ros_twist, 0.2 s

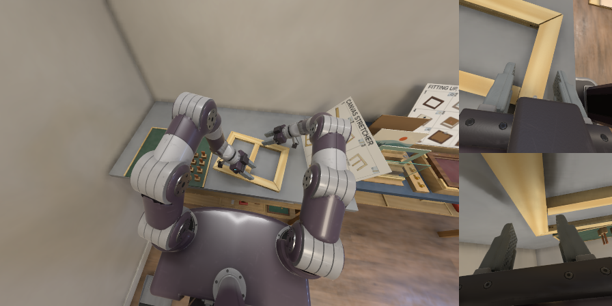R 594 -111 58, 15 69 -71, -98 22 1, 55. L 366 -45 71, -7 -70 -71, -99 10 0, 55. Base. Camera 15 10 740, 55 9 -83, 15 -99 0

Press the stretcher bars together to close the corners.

right_twist: {linear: {x: 0.004, y: -0.002, z: -0.030}, angular: {x: 0.00, y: 0.00, z: 0.00}}
right_gripper: {position: 0.055}
left_twist: {linear: {x: -0.021, y: -0.041, z: -0.065}, angular: {x: -0.01, y: 0.03, z: -0.39}}
left_gripper: {position: 0.055}
cmd_vel: {linear: {x: 0.000, y: 0.000}, angular: {z: 0.00}}
